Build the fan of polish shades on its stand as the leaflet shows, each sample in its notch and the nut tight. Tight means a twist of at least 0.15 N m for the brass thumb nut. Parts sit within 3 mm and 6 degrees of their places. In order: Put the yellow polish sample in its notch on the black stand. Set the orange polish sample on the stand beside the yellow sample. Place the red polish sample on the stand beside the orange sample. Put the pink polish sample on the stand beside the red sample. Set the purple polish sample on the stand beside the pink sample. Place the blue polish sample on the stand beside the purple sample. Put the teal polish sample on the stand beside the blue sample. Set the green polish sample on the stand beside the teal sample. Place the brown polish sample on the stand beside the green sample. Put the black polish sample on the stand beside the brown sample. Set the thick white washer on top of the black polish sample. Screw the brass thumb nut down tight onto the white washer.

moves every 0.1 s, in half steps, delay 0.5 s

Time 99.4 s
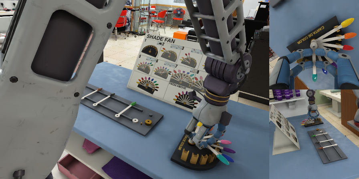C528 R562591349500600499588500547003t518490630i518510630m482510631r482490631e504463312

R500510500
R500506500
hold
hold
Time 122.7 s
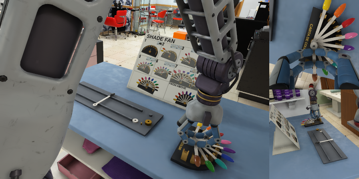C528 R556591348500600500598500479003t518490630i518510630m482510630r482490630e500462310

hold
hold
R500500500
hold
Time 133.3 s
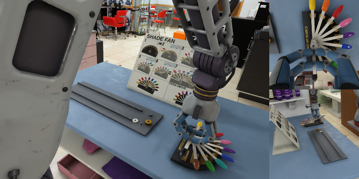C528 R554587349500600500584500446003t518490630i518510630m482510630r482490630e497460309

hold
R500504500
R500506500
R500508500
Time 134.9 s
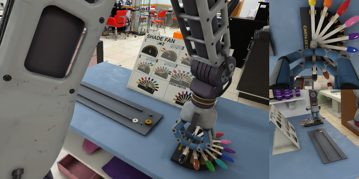C528 R554593349500600500585500447003t518490630i518510630m482510630r482490630e500462311

Ri500501500m500501500r500499500
Rt500499500
Rt500498500i500502500m500502500r500498500
Rt500496500i500504500m500504500r500496500
Rt500493500i500508500m500509500r500493500
Rt500491501i500513500m500514500r500491500
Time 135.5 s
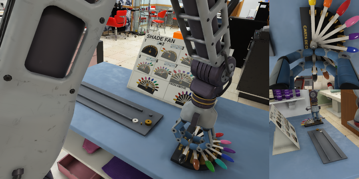C528 R554593349500600500585500447004t518490630i518510630m482510631r482490631e500462311

Rt500492501i500510500m500515500r500491500
Ri500506501m500512501r500494500
Rm500508501
hold
Rm500503501
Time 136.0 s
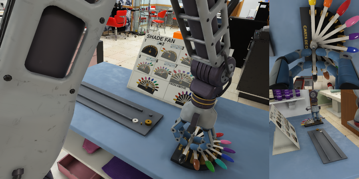C528 R554594349500600500585500447015t518484630i518515630m482515630r482485631e500462311

R500500500i500499500m500501502
R500494500m500500502
R500488500m500499502
R500478500m500496501
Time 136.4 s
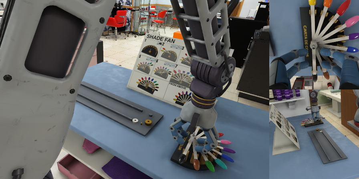C528 R554593349500600500585500447029t518478631i518523631m482527630r482478631e500462311

R498468501m500495500
R491462508500502500500m500496499
R477462516500506500500
R454476533500512500500
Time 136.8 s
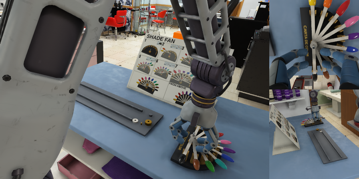C528 R554592349500600500585500447029t518478631i518522631m482528631r482477631e500461311

R430492548500518500500
R412506560498522501500
R403510565498526501500
R400514570500528500500
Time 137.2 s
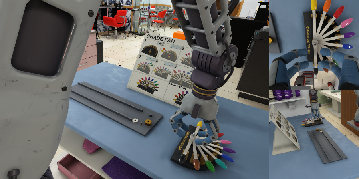C528 R551585351500600500584500445029t518478631i518522631m482523631r482477631e495459308

R400514570501528502500
R408514564501524502500
R420514557501522502500
R436518545501518502500
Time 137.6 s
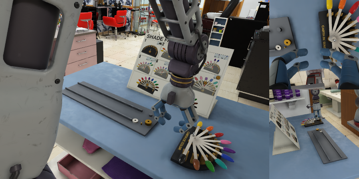C528 R535585362500600499574499433029t518478631i518522631m482523631r482477631e487458311

R453524534501514502500
R471528519
R488526507
R497516503
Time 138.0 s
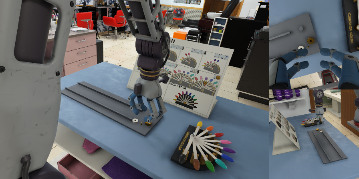C528 R515588376501600499561499421029t518478631i518522631m482523631r482477631e482458317

hold
hold
hold
R502500499500502500500 B500504500
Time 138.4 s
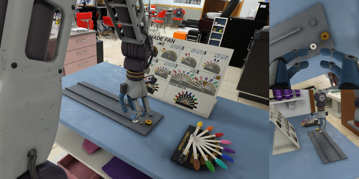C528 R508593380500600499556499417029t518478631i518522631m482523631r482477631e481460323

B500517500
B500533500
B500547500
B500552500
B500549500
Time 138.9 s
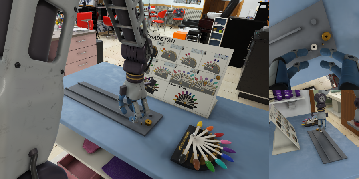C528 R508594381500600500556500417029t518478631i518522631m482523631r482477631e481460324

B500537500
R500500500 B500520500
hold
hold
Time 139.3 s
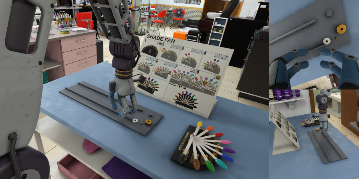C528 R494594390500600500555500417029t518478631i518522631m482523631r482477631e467460333

hold
hold
hold
hold
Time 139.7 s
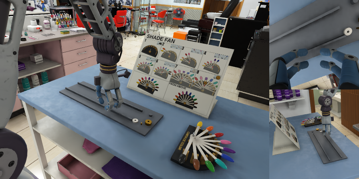C528 R485594396500600500555500417029t518478631i518522631m482523631r482477631e458460338

R500494500
R500486500
R500474500
R502468499500502500500
R507464496500510500500
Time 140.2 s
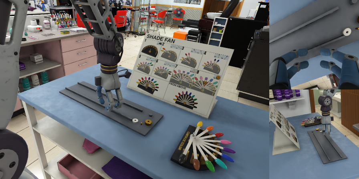C528 R485594395500600500555500417029t518478631i518522631m482523631r482477631e458460338

R516466494500520500500
R530478486500538500500
R543494480500556500500
R555508475500570500500
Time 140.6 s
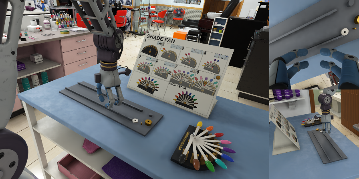C528 R485589395500600500555500416029t518478631i518522631m482523631r482477631e457459335

R561514473500576500500
R558516473500572500500
R550518476499564498500
R541524481497554500500
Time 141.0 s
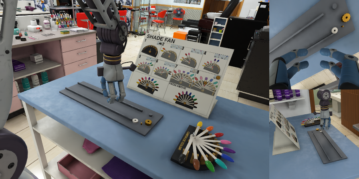C528 R491584392500600500532500405029t518478631i518522631m482523631r482477631e457458331

R533528486499542498500
R519528492500524500500
R507524496500510500500
hold
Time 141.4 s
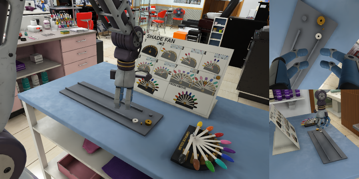C528 R503588387500600500481500402029t518478631i518522631m482523631r482477631e463459331

R500504500
R500500500
hold
R500502500
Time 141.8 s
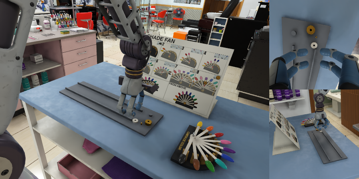C528 R507593385499600500461500408029t518478631i518522631m482523631r482477631e467461334

R500508500
R500516500
R502522499
R502526499
R499526498
R500522500
